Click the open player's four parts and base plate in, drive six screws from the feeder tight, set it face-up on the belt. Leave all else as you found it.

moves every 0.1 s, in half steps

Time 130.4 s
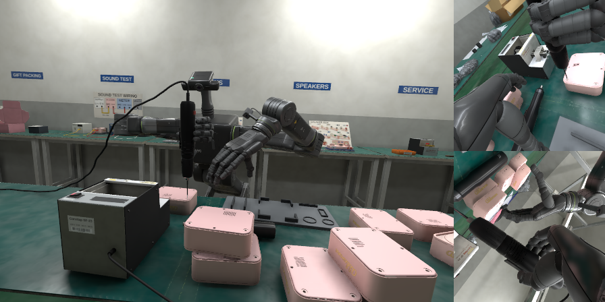C509 R471514404460498409591503460040t515520624i521575625m504575625r488575622l472570609e394514480 L503539393484598507579508561096t515522618i521385619m504384620r487384617l471387596e578522457

hold
R499496504
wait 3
R497496500
hold
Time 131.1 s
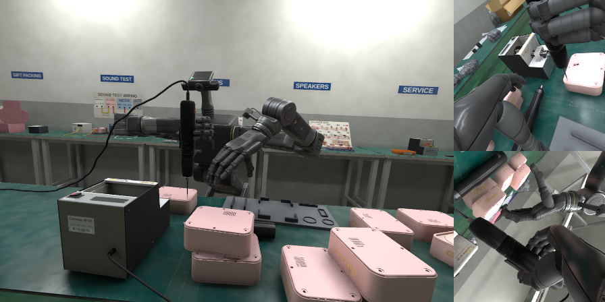C509 R471514404460498409591503460040t515520624i521575625m504575625r488575622l472570609e394514480 L503539393484598507579508561096t515522618i521385619m504384620r487384617l471387596e578522457

R497498503
R499500504
R499502504
hold
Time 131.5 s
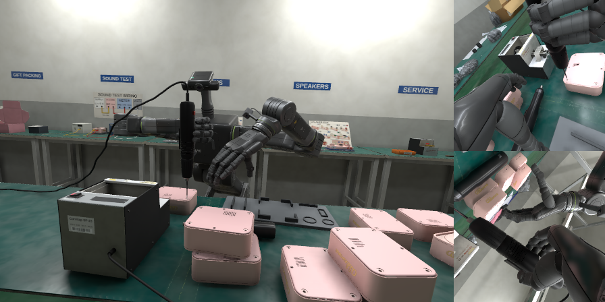C509 R471515404460498409591503460040t515520624i521575625m504575625r488575622l472570609e394514480 L503539393484598507579508561096t515522618i521385619m504384620r487384617l471387596e578522457

hold
hold
R499498501
hold
R499500501t499520496i500489499r500497499l501500500
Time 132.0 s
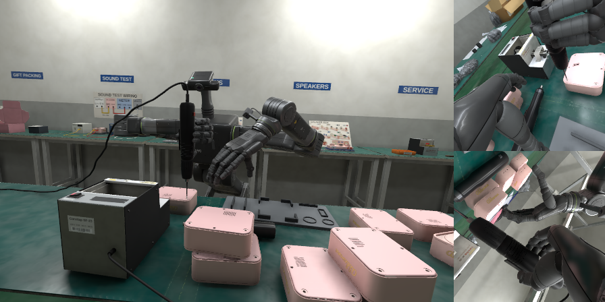C509 R471515404460498409591503460040t515520624i521575625m504575625r488575622l472570609e394515480 L503539393484598507579508561096t515522618i521385619m504384620r487384617l471387596e578522457

R499500504
hold
hold
hold
R499498501t500525494i499487498m500493498l499499500
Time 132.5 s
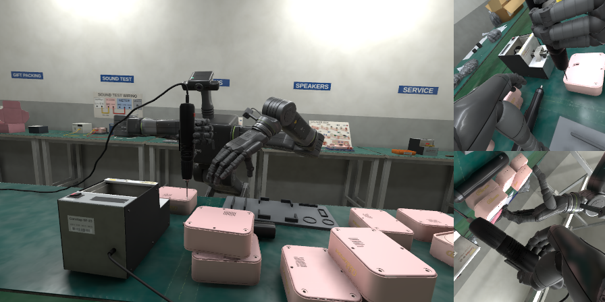C509 R471516404460498409591503460040t515520625i521575626m504575625r487575621l473570609e394515480 L503539393484598507579508561096t515522618i521385619m504384620r487384617l471387596e578522457

R499500501t501537487i499480495m500490496r501496499
R499502501t502541484i499478494m500488496r501495499l499498500
R500504503i499477494
R500506503
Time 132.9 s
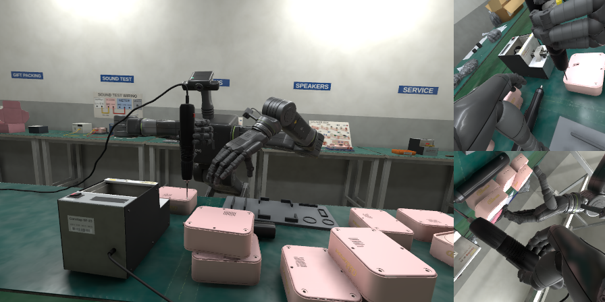C509 R471516404460498409591502460037t515522624i521574626m504574625r488574621l472569609e394516479 L503539393484598507579508561096t515522618i521385619m504384620r487384617l471387596e578522457

R499506504r500495499l501500500e503500500
R497506503
R497504503
R499504501l500498500
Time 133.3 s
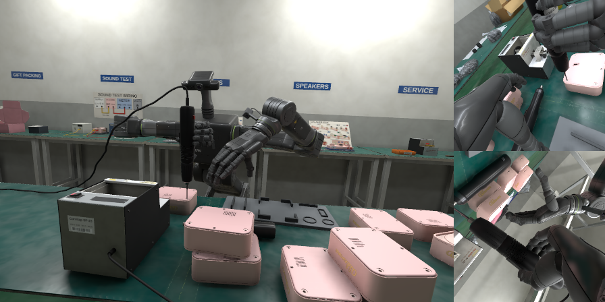C509 R471518404460498408591503460037t515522624i520574626m504575625r488574621l473570609e393516480 L503539393484598507579508561096t515522618i521385619m504384620r487384617l471387596e578522457

R499504501
hold
R499504501
hold
Rl501500500
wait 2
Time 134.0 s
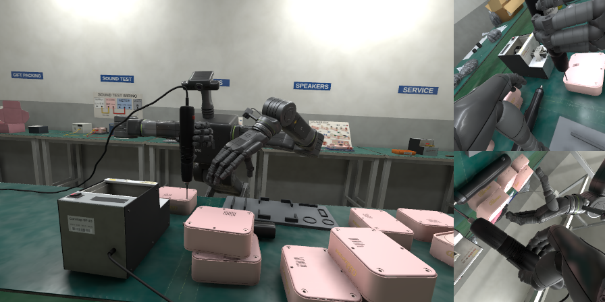C509 R471518404460497409591502460037t514522624i520574626m504575625r487575621l473570609e394516480 L503540393484598507579508561096t515522618i521385619m504384620r487384617l471387596e578522457

R500492503t503534488i501480495m500490497l500498500
R500480503t502530490i501483496m500491497r500496500
R496458502t502527492i501485497m500492498r500497500l499499500
R489440498t500525493i500486497m500493498l499500500
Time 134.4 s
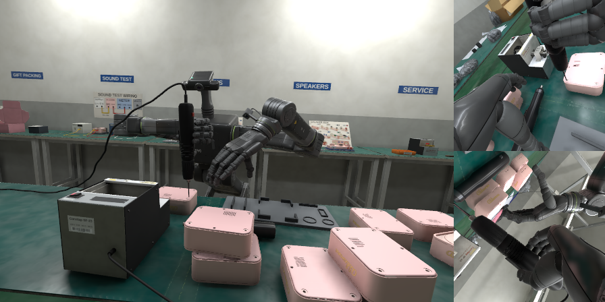C509 R471516404460498409591503460038t516522624i521575626m503575625r488574622l473569609e394514480 L503540392484598508579508561096t515522618i521385619m504384620r487384617l471387596e578522457

R465440482t498523494i500486497l500501500
R441454464t497522494e466478518
R426464451t497521494i500486497m501494498e457486521
R422468447t497521495i500487498e461490519
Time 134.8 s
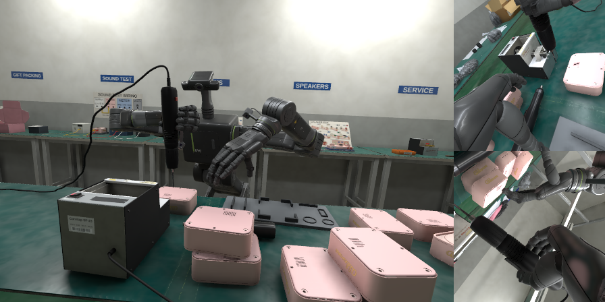C509 R459506395460498409591503460039t517521625i521575626m504575625r487574622l473570609e388509483 L503539392484598507579508561096t515522618i521385619m504384620r487384617l471387596e578522457

R426474448e470496516
R435480450t497521495i499488498e478498513
R459494458t497521495
R481508467
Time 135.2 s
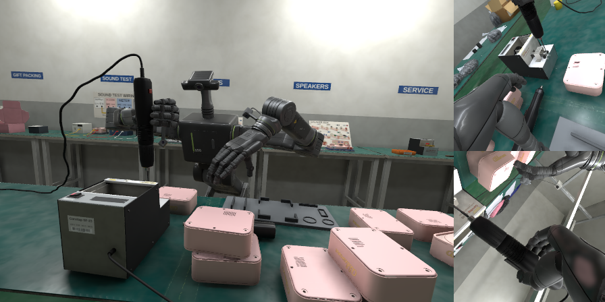C509 R448503386459498409591502459040t516520625i521575626m504575625r487574622l473570609e383509486 L503539393484598507579509561096t515522618i521385619m504384620r487384617l471387596e578522457

R498510482
Rt497520495m500495499
hold
hold
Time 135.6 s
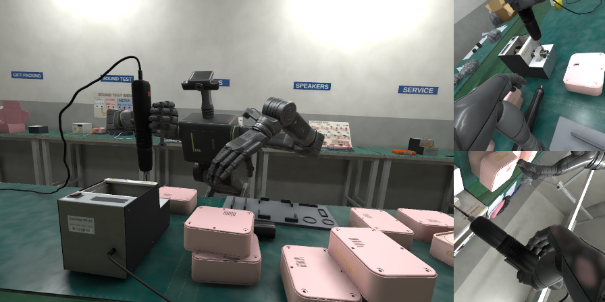C509 R448505384460498409591503460040t516520625i521575626m504575625r487574622l473570609e384510485 L503539393484598507579508561096t515522618i521385619m504384620r487384617l471387596e578522457

hold
hold
hold
hold
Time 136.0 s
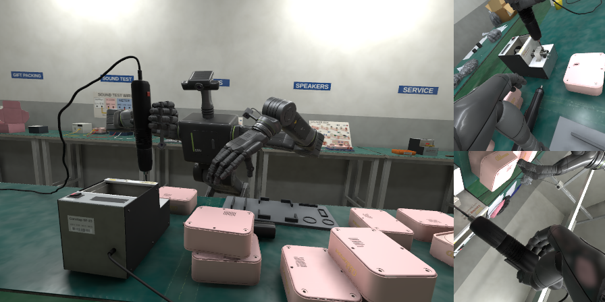C509 R448505383460498409591503460040t516520625i521575626m504575625r487574622l473570609e384510485 L503539392484598507579508561096t515522618i521385619m504384620r487384617l471387596e578522457

hold
R497496503
R495498503t496520495
R493498502
R495498503
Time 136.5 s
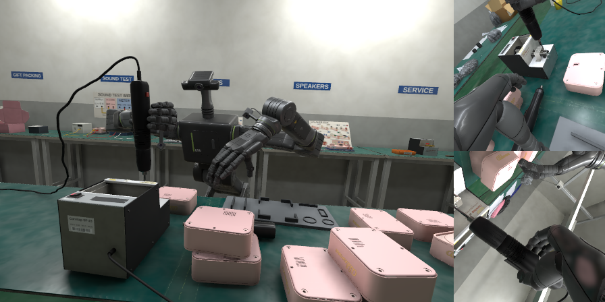C509 R447505383460498409591503460040t515520625i521575626m504575625r487575622l473570609e383511485 L503539392484598507579508561096t515522618i521385619m504384620r487384617l471387596e578522457

R497500503
R500502503
R500502503
hold
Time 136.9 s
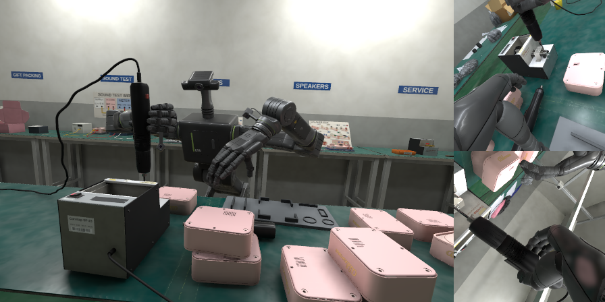C509 R447506383460498409591503460040t515520625i521575626m504575625r487575622l473570609e383511485 L503539392484598507579508561096t515522618i521385619m504384620r487384617l471387596e578522457

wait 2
R497492503
R497488503
R500488503
R503492503
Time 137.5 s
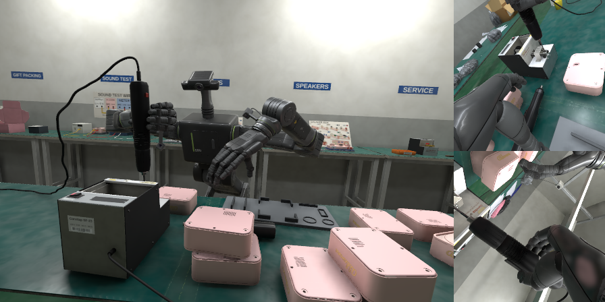C509 R447505383460498409591503460040t515520625i521575626m504575625r487575622l473570609e383511485 L503539392484598507579508561096t515522618i521385619m504384620r487384617l471387596e578522457

R503496503
R500498503
R499500501
R500502503
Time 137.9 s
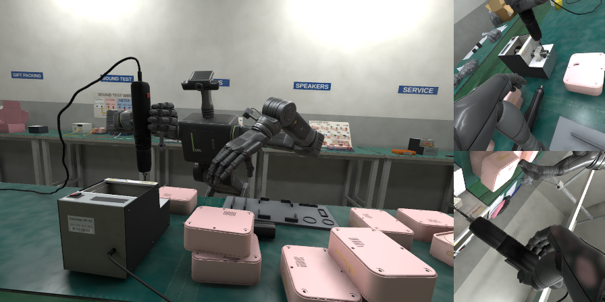C509 R448506383460498409591503460040t515520625i521575626m504575625r487575622l473570609e384511485 L503539392484598507579508561096t515522618i521385619m504384620r487384617l471387596e578522457

R499500504
hold
hold
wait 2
R499492501
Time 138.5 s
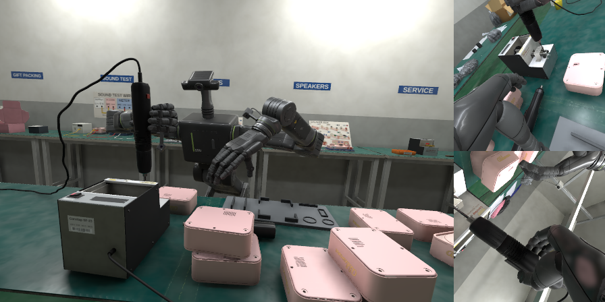C509 R448506383460498409591502460040t515520625i521575626m504575625r487575622l473570609e384512485 L503539393484598507579508561096t515522618i521385619m504384620r487384617l471387596e578522457

R500486506
R507470517496500502500
R516462533493500505500
R527484556e497490503
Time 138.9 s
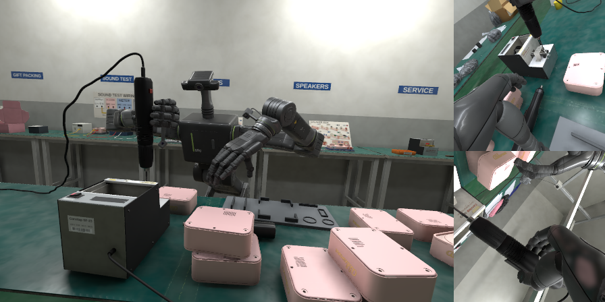C509 R449502386460495409591503459040t515520625i521575626m504575625r487575622l473570609e384509485 L503540392484598508579508561096t515522618i521385619m504384620r487384617l471387596e578522457

R537518579e497504500
R541538587e497518497
R539536580e502522494
R526538555e505524494
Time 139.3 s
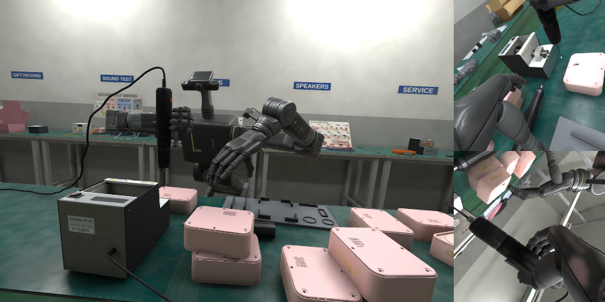C509 R456507399460495409591503460040t515520625i521575626m504575625r487575622l473570609e383511485 L503539393484598507579508561096t515522618i521385619m504384620r487384617l471387596e578522457

R512538529e505526494
R502524510e500518497
hold
hold
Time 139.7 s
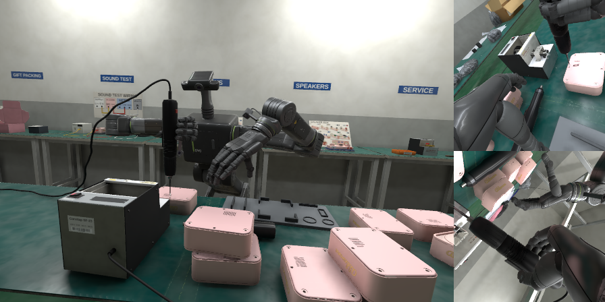C509 R459514404460495409591503460040t515520624i521575626m504575625r487575622l473570609e383515484 L503540392484598508579508561096t515522618i521385619m504384620r487384617l471387596e578522457

hold
hold
hold
hold
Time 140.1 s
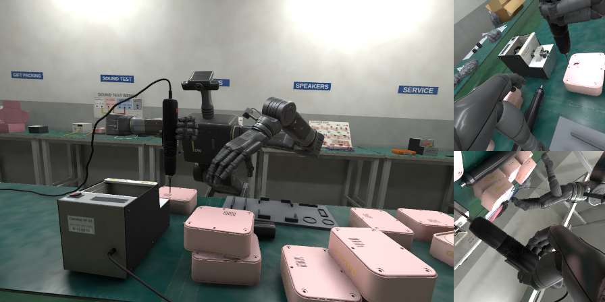C509 R459514405460495409591503460040t515520624i521575626m504575625r487575622l473570609e383515484 L503539393484598507579508561096t515522618i521385619m504384620r487384617l471387596e578522457

hold
hold
hold
R499498501
R500500500
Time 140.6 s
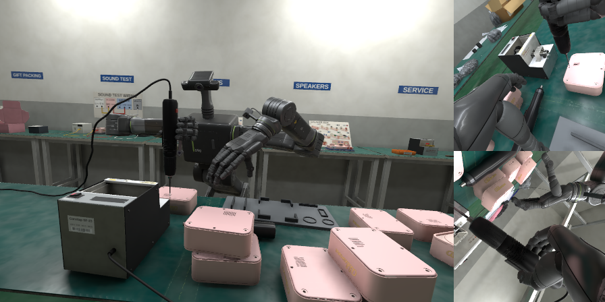C509 R459514404460495409591503459040t515520624i521575626m504575625r487575622l473570609e383515484 L503539393484598507579508561096t515522618i521385619m504384620r487384617l471387596e578522457

hold
R500498503
R497500503
hold
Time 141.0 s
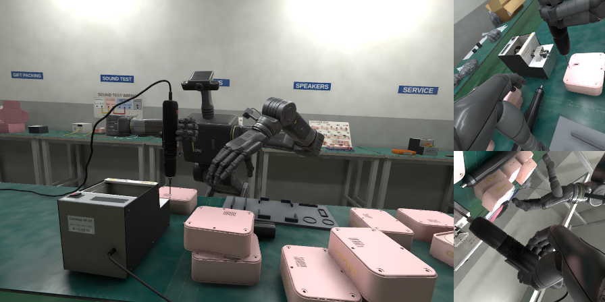C509 R459514404460495409591503459040t515520624i521575626m504575625r487575622l473570609e383515484 L503539393484598507579508561096t515522618i521385619m504384620r487384617l471387596e578522457

R499500501t498520496r501497499
hold
hold
R499494504
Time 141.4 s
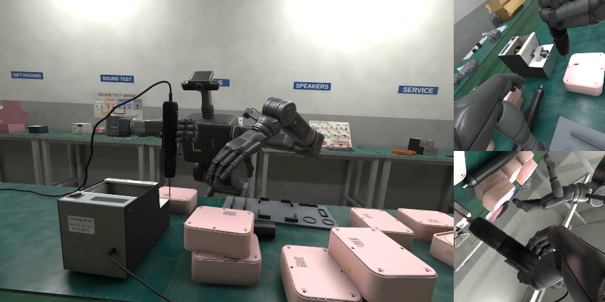C509 R459515404460495409591503459040t515520625i521575626m504575625r488575621l473570609e383516484 L503539392484598507579508561096t515522618i521385619m504384620r487384617l471387596e578522457

hold
hold
R497494503
R497492503
R499490501
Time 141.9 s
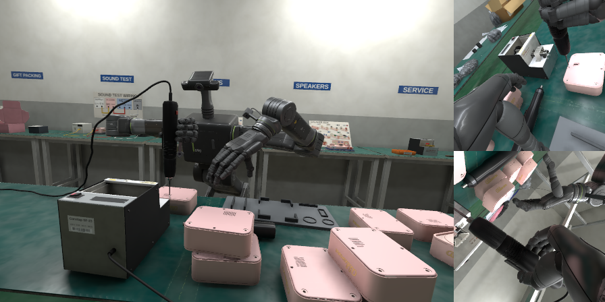C509 R459515404460495409591503459040t515520625i521575626m504575625r488575621l473570609e383516484 L503539393484598507579508561096t515522618i521385619m504384620r487384617l471387596e578522457

R500490503
hold
Rt499520495r500498500
hold
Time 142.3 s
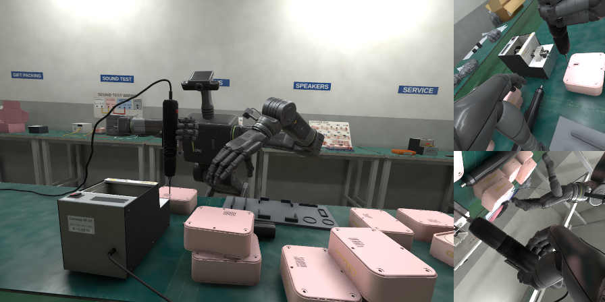C509 R459514404460495409591503459040t515520625i521575626m504575625r488575621l473570609e383515484 L503539393484598507579508561096t515522618i521385619m504384620r487384617l471387596e578522457

hold
R499496504
R500496506
hold
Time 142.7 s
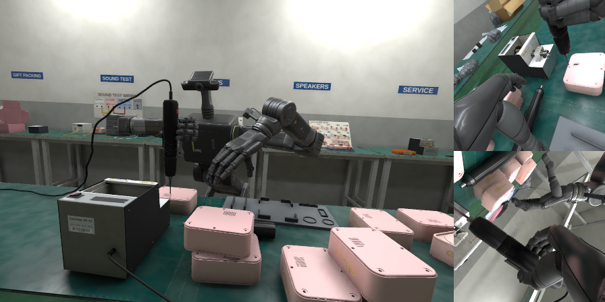C509 R459514404460495409591503459040t515520625i521575626m504575625r488575622l473570609e383515484 L503539393484598507579508561096t515522618i521385619m504384620r487384617l471387596e578522457

R500498503
R499500501
R499502501
hold
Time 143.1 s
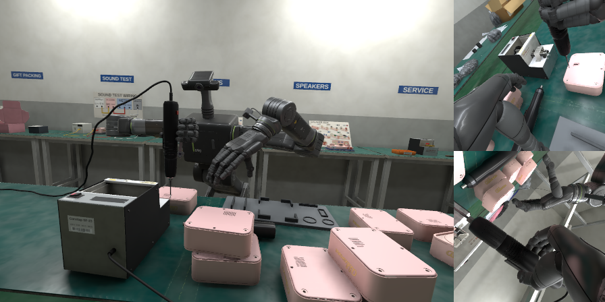C509 R460515404460495409591503459040t515520625i521575626m504575625r488575622l473570609e383516484 L503539392484598507579508561096t515522618i521385619m504384620r487384617l471387596e578522457

hold
hold
R499498504
R497500503
R497502503
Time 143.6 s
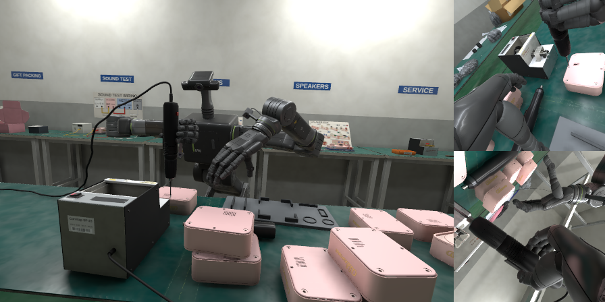C509 R459516404460495409591503459040t515520625i521575626m504575625r488575622l473570609e383516484 L503539393484598507579508561096t515522618i521385619m504384620r487384617l471387596e578522457

R497500503
hold
hold
R499498501t500525493i499486497m500494498r500497499l500499500
R499500501t502536487i499480494m500490497r500495499
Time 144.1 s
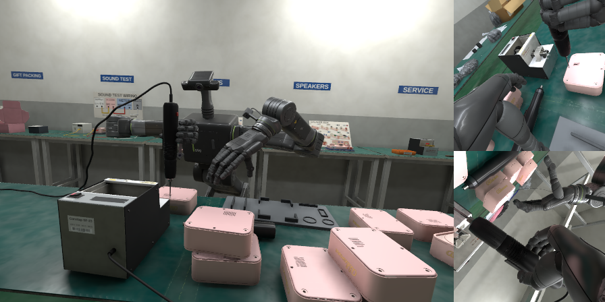C509 R459516404460495409591503459040t515521625i521575626m504575625r488575622l473570609e383517484 L503539393484598507579508561096t515522618i521385619m504384620r487384617l471387596e578522457

R499502504t503541484i499477494m500488497
R499504504i500477494r501495499
R500506503r501494499
R499506501i500476494
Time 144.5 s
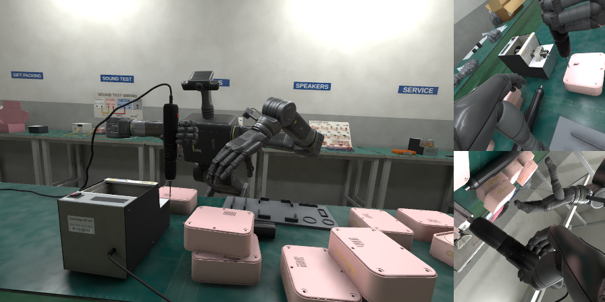C509 R459517404460494409591503459037t515523624i521575625m504575625r488575621l473569609e383517484 L503539393484598507579508561096t515522618i521385619m504384620r487384617l471387596e578522457

R499506501
R497506503
R499504504
R499506504
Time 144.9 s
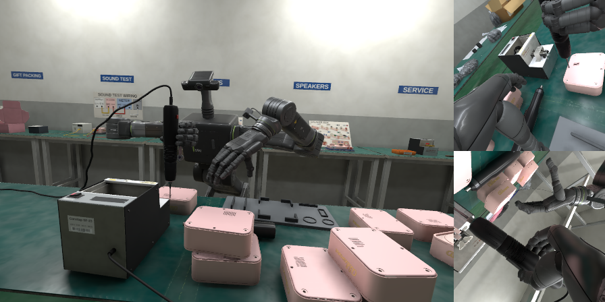C509 R459518404460494409591503460037t515522624i521574626m504575625r488575621l473569610e383518484 L503539393484598507579508561096t515522618i521385619m504384620r487384617l471387596e578522457

R499506501
hold
hold
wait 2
R499494501t503534488i499480495m501490497r500495499
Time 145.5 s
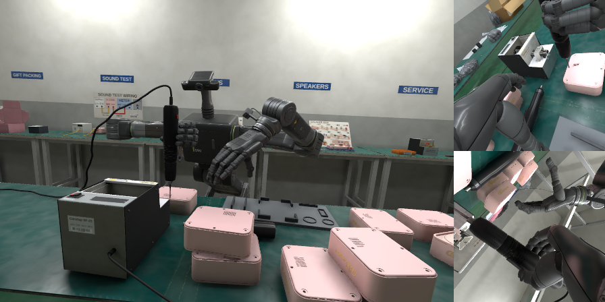C509 R459518404460494409591503459037t514523624i521574626m504575626r488575621l473569610e383519484 L503540393484598507579508561096t515522618i521385619m504384620r487384617l471387596e578522457

R499482501t502529491i499482496m501491498r500496499
R497458500t502526492i499484496m500492498e500470503
R494436495t500524493i500485497m500493498r500497500e500458506
R478432470t499523494i500486497e496462507
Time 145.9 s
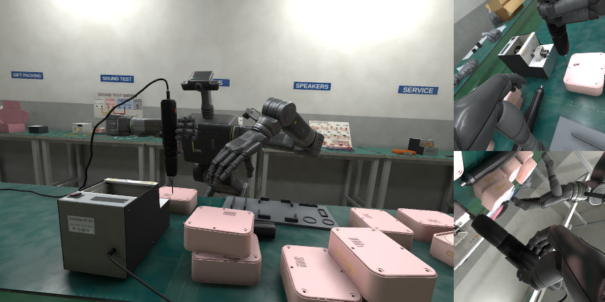C509 R459512403460495409591503459038t517522624i521576626m504575626r488574621l473569609e383514484 L503539392484598508579508561096t515522618i521385619m504384620r487384617l471387596e578522457

R461448444t497522494r500498500l500501500e493476507
R449460425t497521494m500494498e496486504
R454468425i499486497e501490501
R470486441t497520495l499500500e511502494
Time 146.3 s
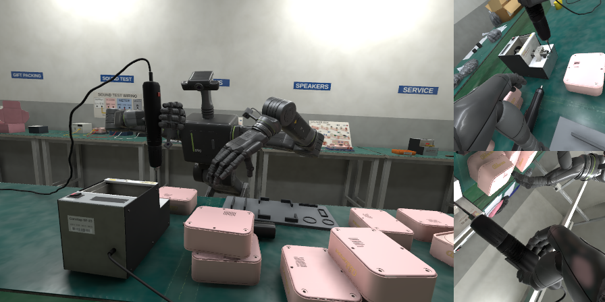C509 R451504390459495409591503459039t516521624i521575626m504575625r488574622l473570609e383510486 L503539392484598507579508561096t515522618i521385619m504384620r487384617l471387596e578522457

R485504460i499487497e514510491
R498506482i500487498
R498502496m500495499
Rt497520495i500488498
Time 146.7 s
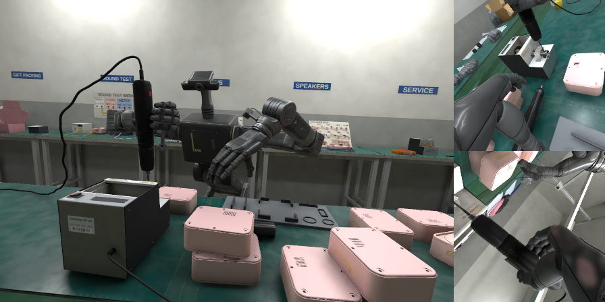C509 R449505384460495409591503459039t516521624i521575625m504575625r488574622l472569609e384511485 L503539392484598507579508561096t515522618i521385619m504384620r487384617l471387596e578522457

hold
hold
hold
hold
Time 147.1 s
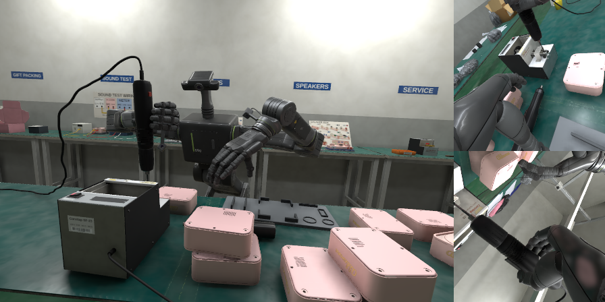C509 R449505384460495409591503459040t516521624i521575626m504575626r488575622l472569609e384511485 L503539393484598507579508561096t515522618i521385619m504384620r487384617l471387596e578522457

hold
hold
hold
hold
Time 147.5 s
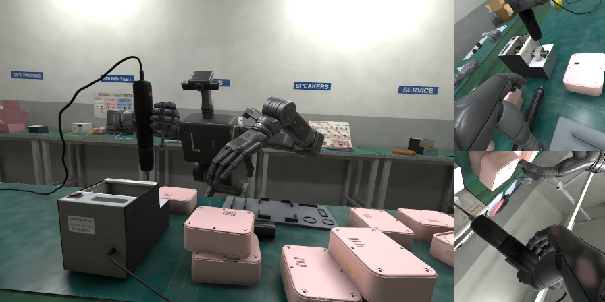C509 R449505384460495409591503459040t516521624i521575626m504575626r488575622l472569609e384511485 L503539393484598507579508561096t515522618i521385619m504384620r487384617l471387596e578522457

R499496504496500502500
R499496507493500505500
R498496506493500505500
hold
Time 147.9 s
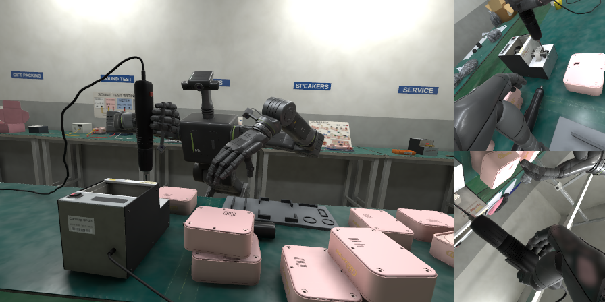C509 R449505384460492409591504459040t516521624i521575626m504575626r488575622l472569609e384512485 L503539392484598507579508561096t515522618i521385619m504384620r487384617l471387596e578522457

hold
R499496504
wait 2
R499498504
R499500504t496520495r500498500
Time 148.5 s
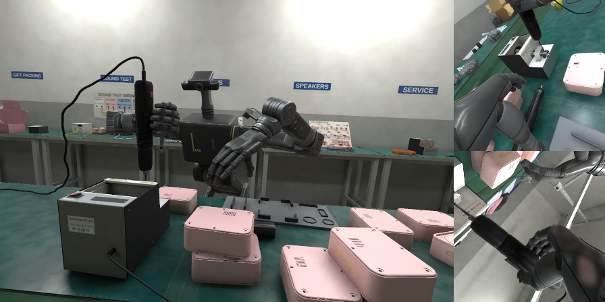C509 R449505384460490409591504459040t516521624i521575626m504575626r488575622l472569609e383512485 L503539393484598507579508561096t515522618i521385619m504384620r487384617l471387596e578522457

R499500504
R499500504
R499502504
hold
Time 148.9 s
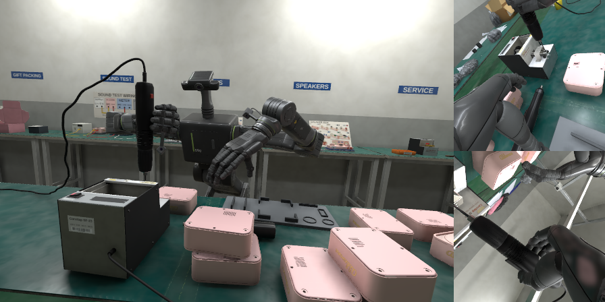C509 R449506385460490409591504459040t514521624i521575626m504576626r488575622l472569609e383513485 L503539393484598507579508561096t515522618i521385619m504384620r487384617l471387596e578522457

hold
R499496501
R499492501
R501492499
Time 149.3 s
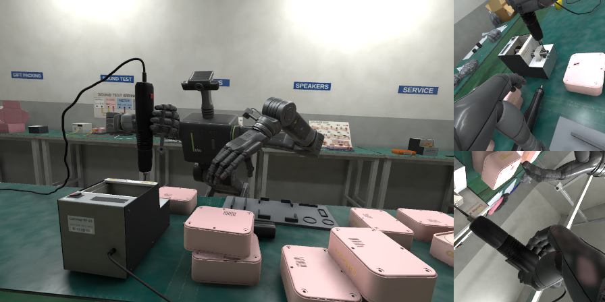C509 R449506384460491409591504459040t514521624i521575626m504576626r488575622l472569609e383513485 L503540392484598507579508561096t515522618i521385619m504384620r487384617l471387596e578522457

R503492497t499519495m501494498
R504496498
R500498503
R499500504
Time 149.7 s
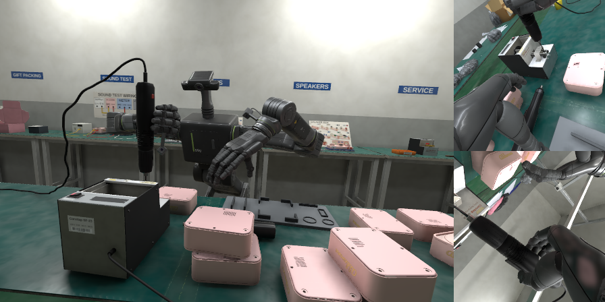C509 R450506384460491409591504459040t514521624i521575626m505576626r488575622l472569609e384513484 L503539392484598507579508561096t515522618i521385619m504384620r487384617l471387596e578522457

R497500503500500500500
hold
hold
R499494504
R499486504
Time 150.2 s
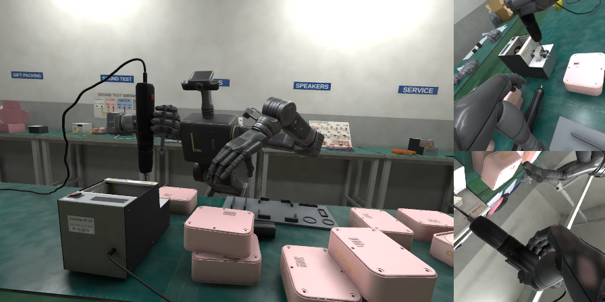C509 R449506384460491409591504459040t514521624i521575626m505576626r488575622l472569609e384513484 L503539393484598507579508561096t515522618i521385619m504384620r487384617l471387596e578522457

R502470513
R506458527
R516472554
R523498579e488494508
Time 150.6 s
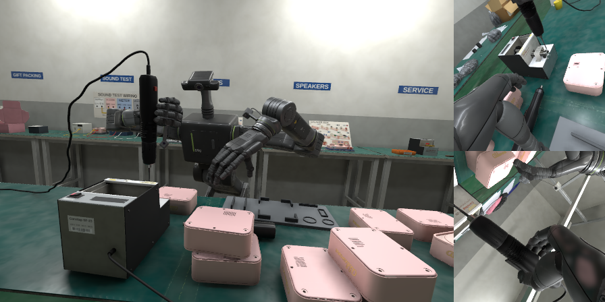C509 R450501387460491409591504459040t515521624i521575626m505576626r488575622l472569609e383510485 L503539392484598508579508561096t515522618i521385619m504384620r487384617l471387596e578522457

R530516593e486502506
R530518596t500520496e492502503
R530518596e497504500
R528518597e504504498
